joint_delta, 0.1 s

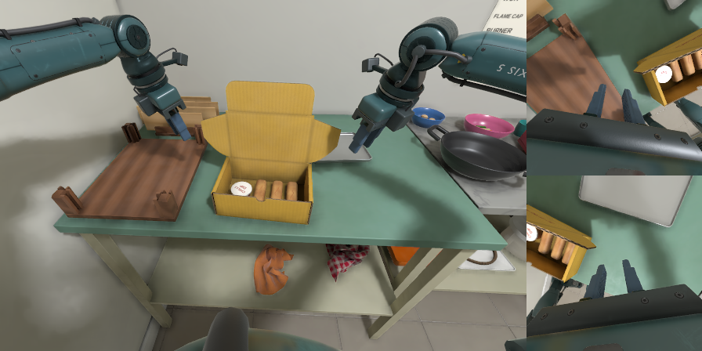R joints 109 57 -99 99 -83 81 -164, 510 -277 154, 23 10 -97, 43 -90 0, 30. L joints 104 23 -101 60 109 -78 -18, 616 126 152, 14 -20 -97, -81 -58 1, 30. Torso joints 315. Base. Head -7 41. Camera 113 -10 432, 75 -9 -66, -12 -99 0

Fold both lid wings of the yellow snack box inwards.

R494461502480499495519500 L507466485481516508511500 T499 B500500500 E500500
